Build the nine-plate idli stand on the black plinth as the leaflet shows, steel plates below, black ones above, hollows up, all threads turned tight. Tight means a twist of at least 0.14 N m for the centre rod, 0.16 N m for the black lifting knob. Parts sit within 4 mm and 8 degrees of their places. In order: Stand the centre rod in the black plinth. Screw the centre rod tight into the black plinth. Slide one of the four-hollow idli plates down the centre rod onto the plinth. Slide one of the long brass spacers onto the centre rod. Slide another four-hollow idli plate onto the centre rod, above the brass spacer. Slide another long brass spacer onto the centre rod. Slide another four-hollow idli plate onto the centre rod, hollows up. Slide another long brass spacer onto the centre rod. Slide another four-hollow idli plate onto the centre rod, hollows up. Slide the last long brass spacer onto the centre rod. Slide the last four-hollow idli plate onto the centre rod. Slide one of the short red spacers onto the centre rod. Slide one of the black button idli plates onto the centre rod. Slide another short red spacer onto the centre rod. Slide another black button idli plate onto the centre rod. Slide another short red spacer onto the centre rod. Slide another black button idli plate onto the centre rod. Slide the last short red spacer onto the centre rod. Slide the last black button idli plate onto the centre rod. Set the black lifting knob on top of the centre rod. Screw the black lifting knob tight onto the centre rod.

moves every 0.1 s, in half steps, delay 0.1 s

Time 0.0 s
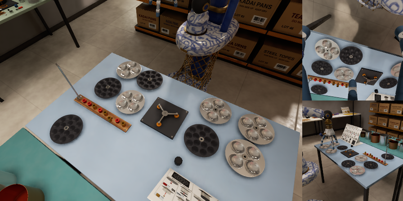C555 R508599477499600500571500430142t500418647i571541647m429541647e578530518

hold
R500494500
R500482500e500482500
R500468500e500464500
R500454500e500456500
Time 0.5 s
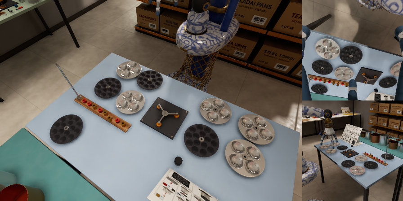C555 R508595476499600500571501430142t500418647i571541647m429541647e578526518

R500448500e500458500
R500450500e500458500
R499454502e500458500
R499458502e500458500
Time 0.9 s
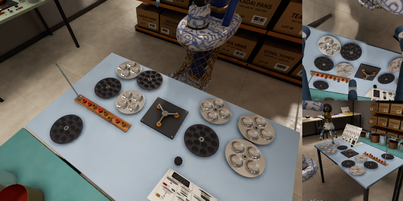C555 R508585477499600500571501430142t500418647i571541647m429541647e578520518

R500460500e500458500
R500460500e500458500
R500468500e498458499
R500482500e498470499
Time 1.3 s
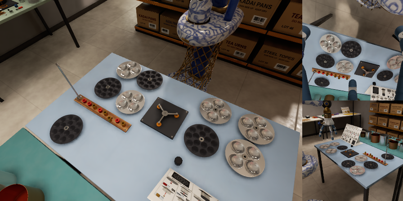C555 R508576477499600500571500430142t500418647i571541647m429541647e578508519

hold
hold
hold
hold
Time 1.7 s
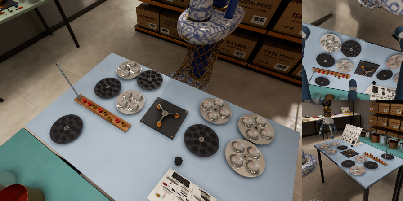C555 R508576477499600500571500430142t500418647i571541647m429541647e578507518

hold
B502500501
B506500503
B512500505
B519500507
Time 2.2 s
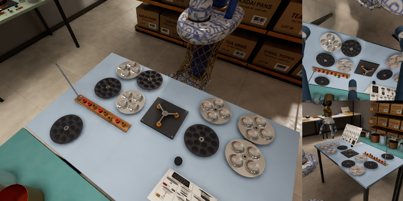C555 R507576475499600500572500430142t500418647i571541647m429541647e577507518

B524500509
B529500511
B534500513
B539500515
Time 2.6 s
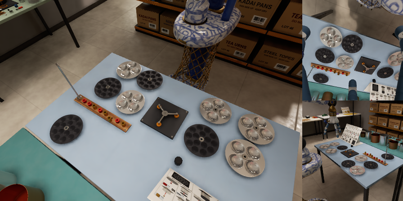C555 R501575465499600500574500432142t500418647i571541647m429541647e570507511

B542500517
B545500518
B547500519
B549501519
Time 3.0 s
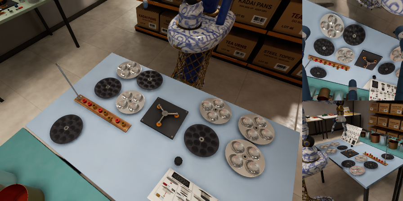C555 R490576445499600500577500437142t500418647i571541647m429541647e556507493

B549501519
B549500519
B548500519
B546500518
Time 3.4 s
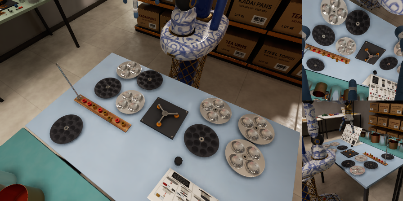C555 R480576425499600500581500441142t500418647i571541647m429541647e543507477

B544500517
B541500516
B538500514
B533500513
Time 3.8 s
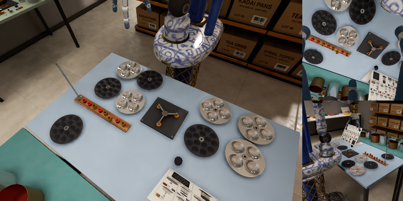C555 R474576409499600500583500445142t500418647i571541647m429541647e535507466

B528500511
B522500509
B517500506
B511500504
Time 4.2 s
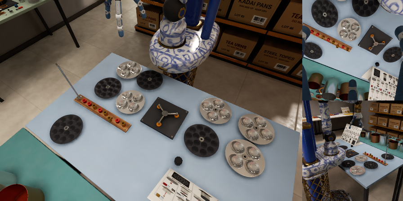C555 R469576397499600500585501447142t500418647i571541647m429541647e528507454

hold
hold
hold
hold
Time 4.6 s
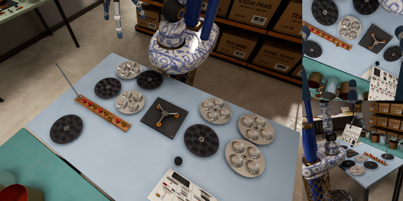C555 R469575396499600500585500448142t500418647i571541647m429541647e527507453

hold
hold
R490500499t500502500i498499500m502499500
R478500497t500508500i493496500m507496500
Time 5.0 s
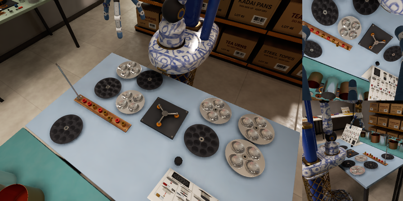C555 R469576396499600500585500448142t500418647i571541647m429541647e527507453

R462500493500498500500t500512500i490494500m510494500
R450502491t500511500i491495500m509495500
R443504488500494500500t500508500i491495500m509495500
R439504487500492500500t500506500i491495500m509495500
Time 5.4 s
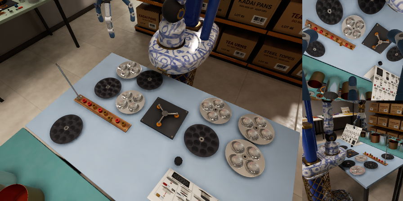C555 R458576395500600500586500450119t500432647i559534647m441534647e520507447

R438504489500492500500t500505500i491495500m509495500
R438506489499490502500t500505500i491495500m509495500
R438506489499490502500t500507500i491495500m509495500
R438506489499490502500t500508500i491494500m509494500
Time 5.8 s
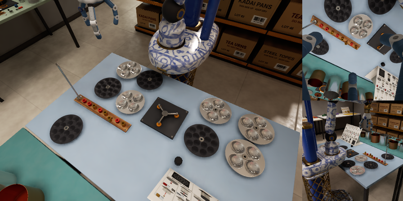C555 R447577392500600500589500455100t500438647i549528647m451528647e512507442

R438508489499490502500t500508500i490494500m510494500
R438510489500490500500t500508500i490494500m510494500
R438512489500490500500t500508500i490494500m510494500
R436514488499490502500t500508500i489494500m511494500
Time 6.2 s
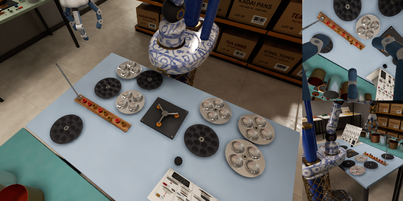C555 R432579390500600500593500463072t500450647i536521647m464521647e499511434

R440514490499490502500t500510500i490494500m510494500
R440514490499490502500t500512499i495497499m505497499
R441516488499490502500t500512499i496498499m504498499
R441518488499490502500t500503499
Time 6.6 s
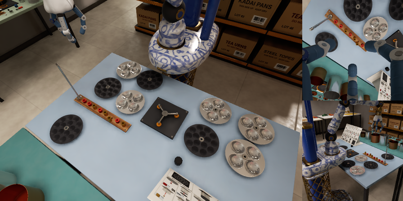C555 R420582388500600500595500469052t500462647i528516647m472516647e491515430

R440520490499490502500t500502499i493496498m507496498
R440522490500490500500t500501500i499500500m501500500
R443526488500490500500t500503501
R444530489499490502500t500503501
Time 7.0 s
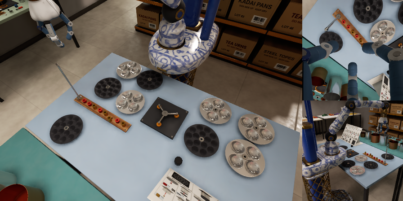C555 R407586385501600500597500477043t500465646i524514646m476514646e479522425

R448532490499490502500t500504501
R450534491499492502500t500502499i497498499m503498499
R452540492499492502500t500506498i491495497m509495497
R458544494499494502500t500501500i501500501m499500501
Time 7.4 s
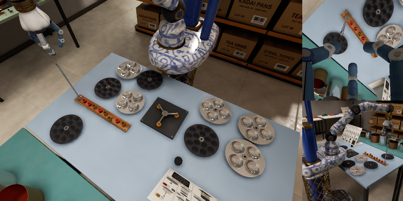C555 R396593383500600500599500483041t500469646i524514646m476514646e469531421

R466548494t500500501
R475548493500498500500m495503502
R486538497
R494526500
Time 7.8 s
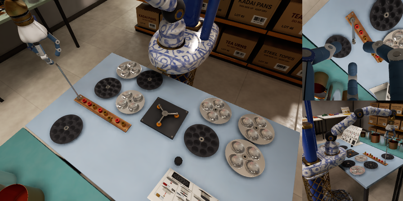C555 R389604382501600501599499486042t500470647i525514647m475515647e461540419

hold
R500502500
hold
hold
R501506503t500503500i497498500m503498500
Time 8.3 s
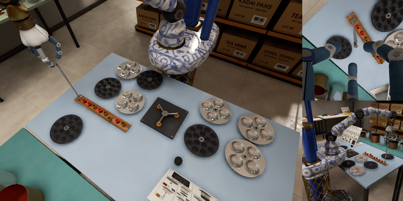C555 R389606382500600500599500486043t500470647i525515647m475515647e461540419

R504516506t500509500i495497500m505497500
R506534506t500506500i495497500
R506550506t500506500i495497500m505497500
R502566505t500504500i495497500m505497500
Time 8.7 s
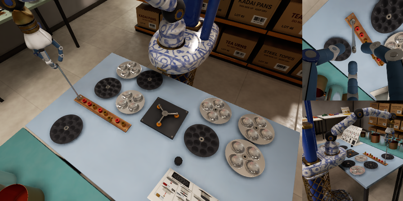C555 R390613383500600500599500486030t500478647i520512647m480512647e461540419

R501576503t500503499i496498498m504498498
R500576500t500507497i491495496m508495496
R502570501t500501500i499500500m501499500
R502556501
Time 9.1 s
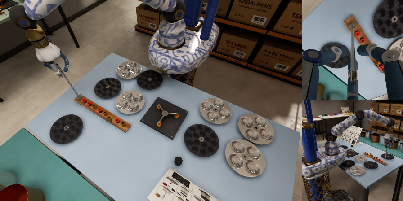C555 R390627383501600501599500486017t500483645i514508645m486508644e459542419

R500542500
R500526500
R500512500
R502504501
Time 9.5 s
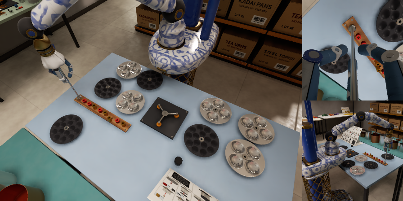C555 R390635383500600500599500486021t500481647i516510647m484509646e458545418

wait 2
Rt500503500i498498500m502499500
Rt500505500i496497500m504498500
Rt500505500
Rt500505500i495498500m504498500
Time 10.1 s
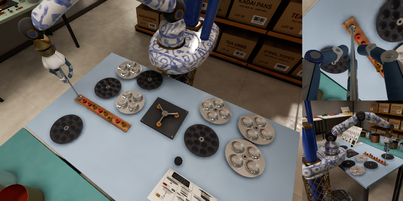C555 R390635383500600500599500486017t500484647i515508647m485508646e458545418

Rt500505500i495498500m504498500
Rt500505500i495498500m504498500
Rt500505500i495497500m504497500
Rt500500499i500499500m504497500
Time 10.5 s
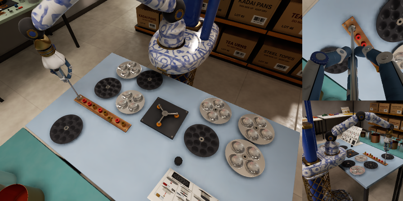C555 R390635383500600500599500486006t500490647i510506647m490506647e458545418

Rt500503499i497498498m502499499
Rt500507496i491495494m507496495
Rt500512494i486492491m512494492
Rt500512494i485491491m513493492
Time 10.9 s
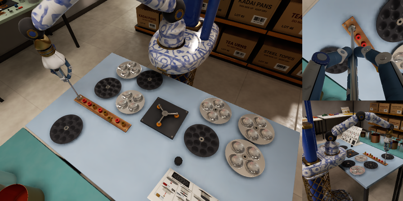C555 R390635383500600500599500486003t500491647i509506647m491505646e458545418

Ri486491491m513493492
R500502500
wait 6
R500500500
R500492500
R500482500
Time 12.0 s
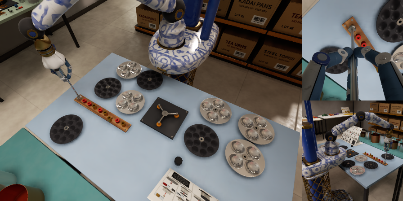C555 R390635383500600501599500486002t500491647i508505646m492505646e458545418

R505464498t500508496i491493495m509495495
R516452497
R534448493498496499500i490493494m510495494
R555450489498490499500t500510495i488492492m511493493
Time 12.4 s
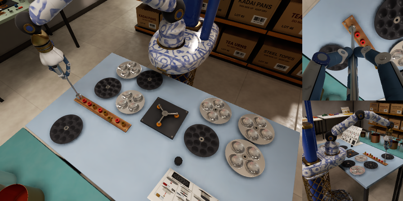C555 R391629383500600500599500486003t500491647i509505647m492505646e460542419

R577458485500482500500t500511494i487491491m512492492
R596468480500476500500i486491491m513492492
R605478479501472498500
R608486481501470498500
